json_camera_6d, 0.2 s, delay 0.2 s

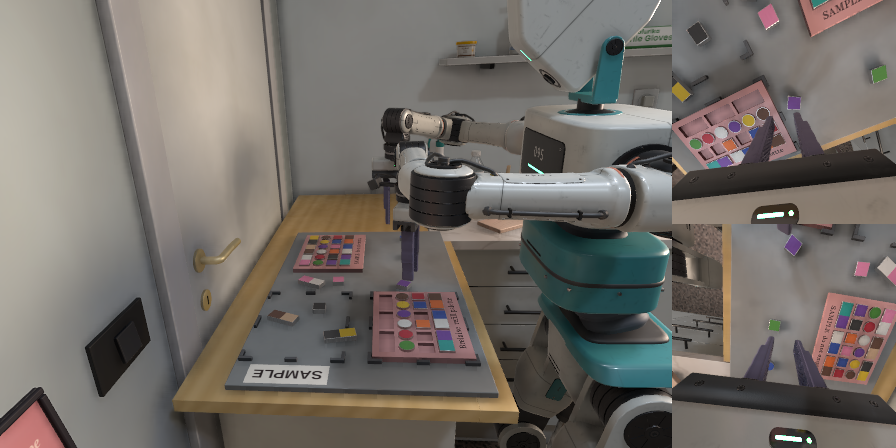R 164 -14 1156, 4 94 35, -100 1 10, 37. L 167 104 969, 5 94 34, 37 -33 87, 37. Base. Camera 509, -5 -94 -34
{"right": {"position": [0.164, -0.014, 1.156], "rotation": [-0.088, 0.350, -0.933, -0.995, 0.011, 0.098], "gripper": 0.037}, "left": {"position": [0.167, 0.104, 0.969], "rotation": [-0.927, -0.085, 0.365, 0.372, -0.332, 0.867], "gripper": 0.037}, "base": [0.000, 0.000, 0.000]}

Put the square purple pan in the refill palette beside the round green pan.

{"right": {"position": [0.164, -0.014, 1.156], "rotation": [-0.088, 0.349, -0.933, -0.995, 0.011, 0.098], "gripper": 0.037}, "left": {"position": [0.158, 0.100, 0.999], "rotation": [-0.845, -0.143, 0.516, 0.533, -0.318, 0.784], "gripper": 0.037}, "base": [0.000, 0.000, 0.000]}
